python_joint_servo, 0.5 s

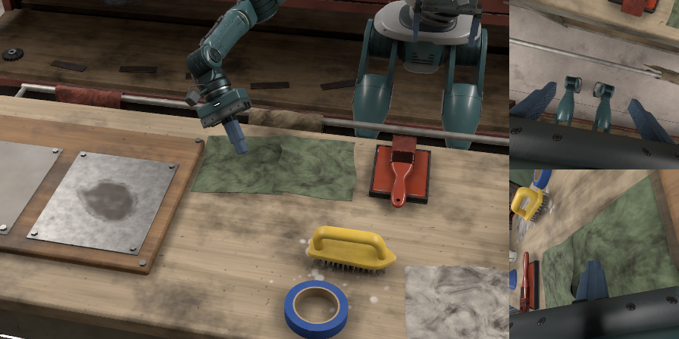R joints 71 43 -56 41 105 -63 -10, 689 -376 897, 55 51 -66, 9 -82 -56, 0. L joints 113 18 -86 92 -68 100 -104, 416 24 1057, 0 0 -100, 0 -100 0, 110. Torso joints 316. Camera 1872 -55 1902, -73 -18 -66, -22 98 -2
right.servo_j([1.245, 0.754, -0.972, 0.722, 1.829, -1.107, -0.168])
right.gripper.move(0.000)
left.servo_j([1.965, 0.315, -1.508, 1.599, -1.187, 1.737, -1.811])
left.gripper.move(0.110)
torso.move(0.316)

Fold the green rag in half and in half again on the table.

right.servo_j([1.285, 0.724, -1.000, 0.693, 1.796, -1.149, -0.147])
right.gripper.move(0.040)
